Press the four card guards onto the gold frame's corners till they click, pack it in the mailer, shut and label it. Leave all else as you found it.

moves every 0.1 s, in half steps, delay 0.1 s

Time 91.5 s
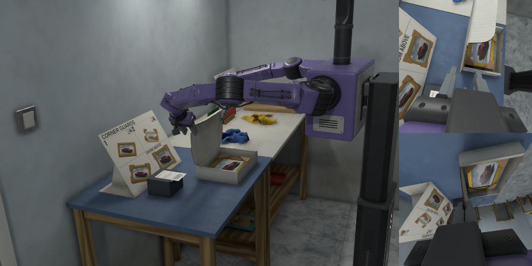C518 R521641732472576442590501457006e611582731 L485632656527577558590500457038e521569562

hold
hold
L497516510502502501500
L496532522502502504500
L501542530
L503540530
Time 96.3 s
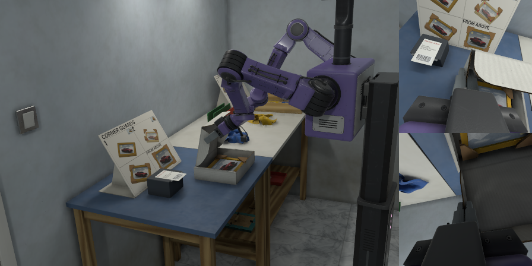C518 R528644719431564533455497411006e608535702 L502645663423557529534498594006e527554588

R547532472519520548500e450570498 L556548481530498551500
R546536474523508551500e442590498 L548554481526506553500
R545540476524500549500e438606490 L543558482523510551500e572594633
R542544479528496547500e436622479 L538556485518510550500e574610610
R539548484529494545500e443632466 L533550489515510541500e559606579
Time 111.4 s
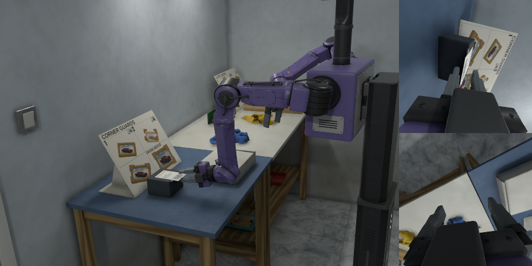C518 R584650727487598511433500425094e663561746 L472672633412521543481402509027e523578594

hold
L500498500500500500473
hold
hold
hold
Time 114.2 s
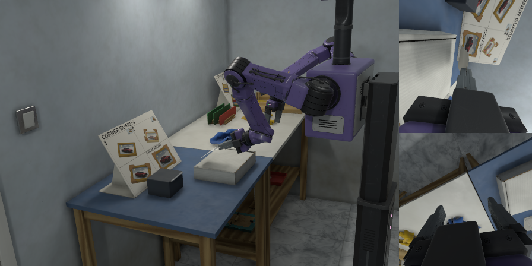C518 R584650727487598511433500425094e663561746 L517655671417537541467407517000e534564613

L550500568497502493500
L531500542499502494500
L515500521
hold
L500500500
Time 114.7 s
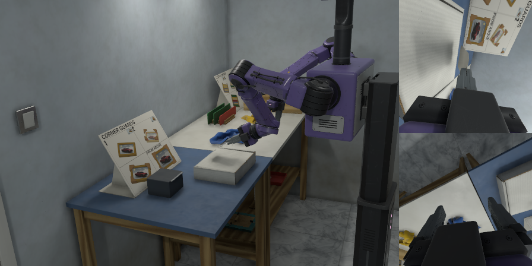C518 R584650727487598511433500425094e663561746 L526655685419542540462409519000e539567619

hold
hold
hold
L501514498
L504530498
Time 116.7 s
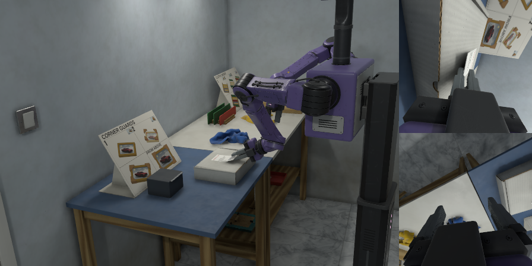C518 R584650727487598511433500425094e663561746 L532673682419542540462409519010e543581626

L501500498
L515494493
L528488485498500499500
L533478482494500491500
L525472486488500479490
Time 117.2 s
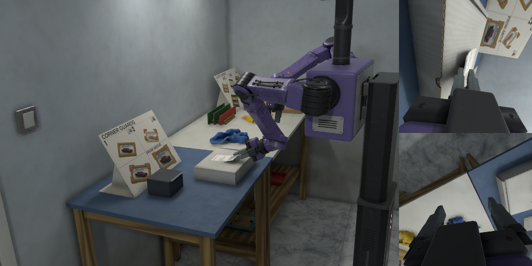C518 R584650727487598511433500425094e663561746 L534671681419543540461410519010e543580626

L509468494483500468500
L496468502481500462500
L492478504487500471500
hold
hold
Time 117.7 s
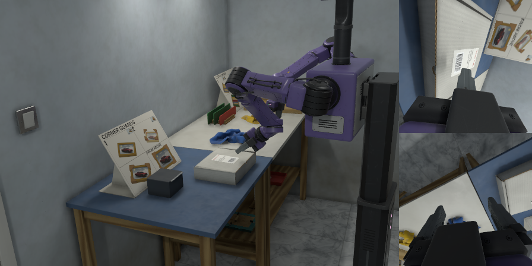C518 R584650727487598511433500425094e663561746 L536665680431563534443423528000e535572616

L502498501
hold
hold
hold
hold
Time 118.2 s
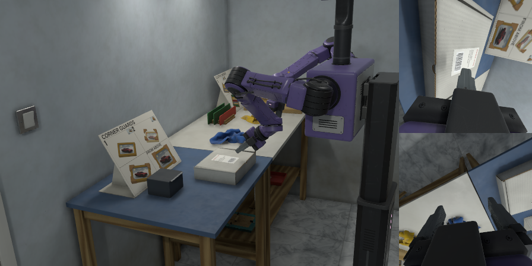C518 R584650727487598511433500425094e663561746 L536665680431564534443423528000e534572615

hold
L487520508
L475540514
L469550515
L476544510
L486534505
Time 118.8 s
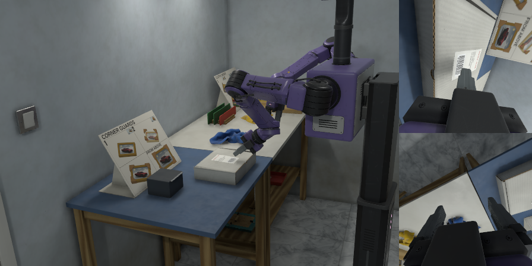C518 R584650727487598511433500425094e663561746 L533670682431564534443423528000e534576616

L496526502
L500516500
hold
hold
hold
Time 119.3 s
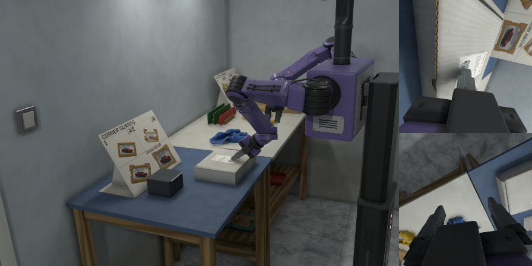C518 R584650727487598511433500425094e663561746 L531675683431563534443423528000e534580617

L493498503
L486492505
L473492513
L467496515498500499500
L475504511
L488510506
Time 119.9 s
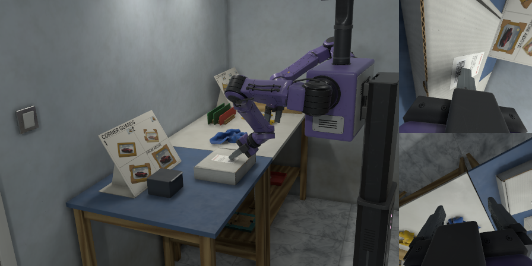C518 R584650727487598511433500425094e663561746 L527674684431564534443423528000e534580615

L499510502
L500504500
L495498504
L488494506
L475492514
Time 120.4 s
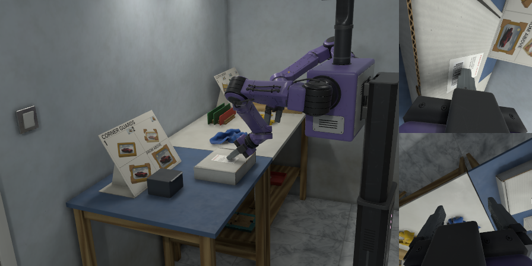C518 R584650727487598511433500425094e663561746 L526675685431564534443423528000e533581615

L468496517
L475504511
L486510505
L497510500
L499506502
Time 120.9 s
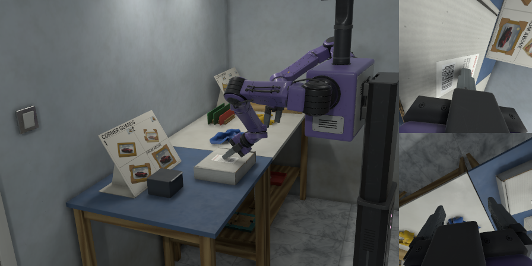C518 R584650727487598511433500425094e663561746 L521675687431564534442423529000e533581614

L493500503
L487494508
L473492513
L468496517
L476504512
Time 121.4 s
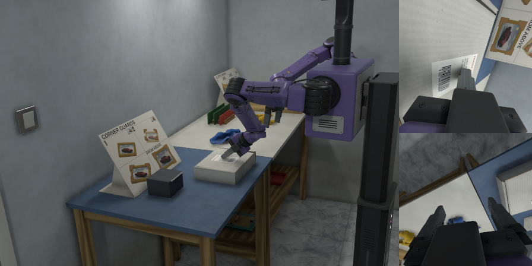C518 R584650727487598511433500425094e663561746 L519674689431564534443423529000e533581614

L488510506
L497510500
hold
L493500503
L486494505
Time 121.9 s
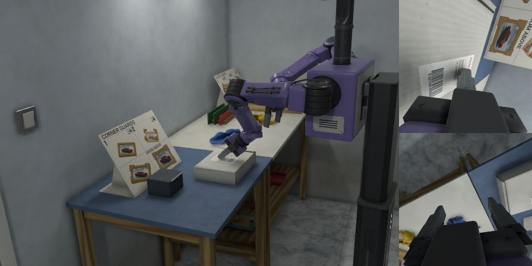C518 R584650727487598511433500425094e663561746 L516675690431564534443423528000e532583614

L473494513
L468496517
L476504512
L489510505
L497510500
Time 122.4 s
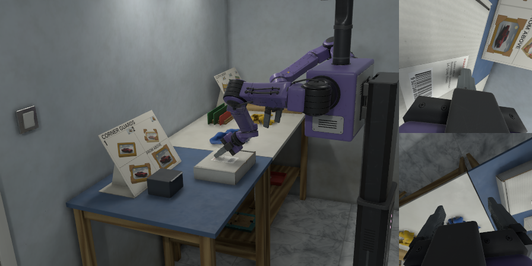C518 R584650727487598511433500425094e663561746 L511674692431564534442423529000e532583613

hold
hold
hold
L502476497
L505446489
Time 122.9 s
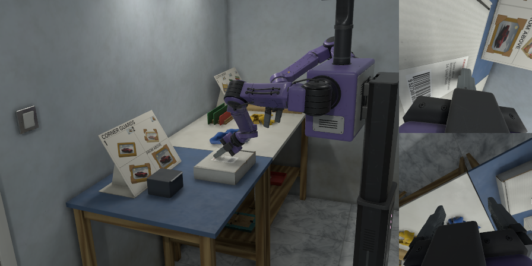C518 R584650727487598511433500425094e663561746 L511675692431564534443423528000e532584614

L517420456
L532414417
L546418388
L549422377500500500530
L549426377
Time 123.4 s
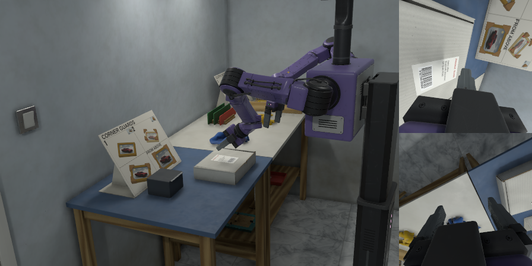C518 R584650727487599511433500425094e663561746 L515660681431564534443423529000e528569605

L546430385500500500540
L539442402500498500540
L529456425500498500540
L517474456500498500524e499480467
hold
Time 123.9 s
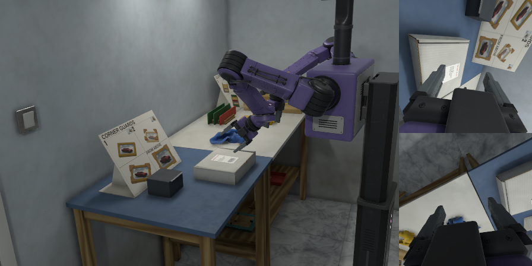C518 R584650727487598511433500425094e663561746 L525646659432564535443423528092e527553590

hold
hold
hold
L501500498
hold
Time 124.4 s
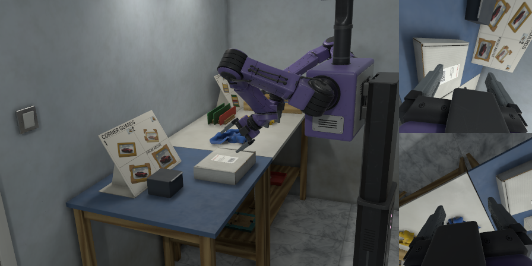C518 R584650727487598511433500425094e663561746 L526645656431564534442423528094e527553588

hold
hold
hold
hold
hold
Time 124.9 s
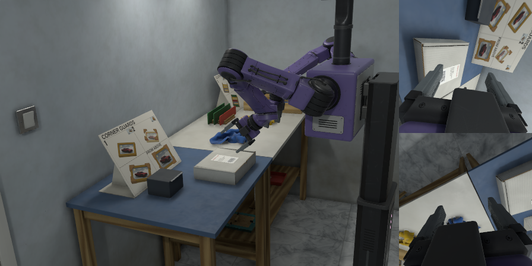C518 R584650727487598511433500425094e663561746 L526645656431564534442423528094e527553588

hold
hold
hold
hold
hold
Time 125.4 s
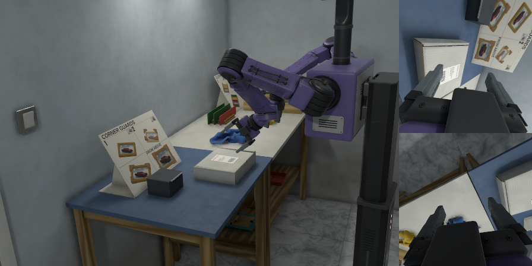C518 R584650727487598511433500425094e663561746 L526645656431564534442423528094e527553588

done
